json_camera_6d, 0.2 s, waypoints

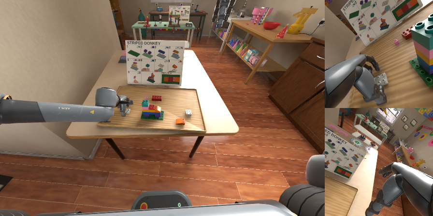R 214 -333 412, 0 68 73, 26 -70 66, 96, tips 17 -13 122, 29 106 123, 6 107 125, -18 107 121. L -217 12 645, 1 68 74, 11 73 -67, 26, tips 17 -17 107, 27 -75 109, 6 -44 75, -13 -40 67. Base. Camera 1225, 0 -68 -73
{"right": {"position": [0.214, -0.333, 0.412], "rotation": [-0.966, -0.189, 0.177, 0.259, -0.704, 0.661], "gripper": 0.096, "thumb": [0.017, -0.013, 0.122], "index": [0.029, 0.106, 0.123], "middle": [0.006, 0.107, 0.125], "ring": [-0.018, 0.107, 0.121]}, "left": {"position": [-0.217, 0.012, 0.645], "rotation": [0.994, -0.086, 0.071, 0.111, 0.731, -0.673], "gripper": 0.026, "thumb": [0.017, -0.017, 0.107], "index": [0.027, -0.075, 0.109], "middle": [0.006, -0.044, 0.075], "ring": [-0.013, -0.040, 0.067]}, "base": [0.000, 0.000, 0.000]}

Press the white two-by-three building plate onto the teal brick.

{"right": {"position": [0.214, -0.332, 0.412], "rotation": [-0.967, -0.186, 0.176, 0.256, -0.705, 0.661], "gripper": 0.096, "thumb": [0.017, -0.013, 0.122], "index": [0.029, 0.106, 0.124], "middle": [0.006, 0.107, 0.125], "ring": [-0.018, 0.107, 0.121]}, "left": {"position": [-0.217, 0.017, 0.651], "rotation": [0.992, -0.094, 0.081, 0.124, 0.726, -0.676], "gripper": 0.026, "thumb": [0.017, -0.017, 0.107], "index": [0.027, -0.075, 0.109], "middle": [0.006, -0.043, 0.075], "ring": [-0.013, -0.040, 0.067]}, "base": [0.001, 0.000, 0.000]}
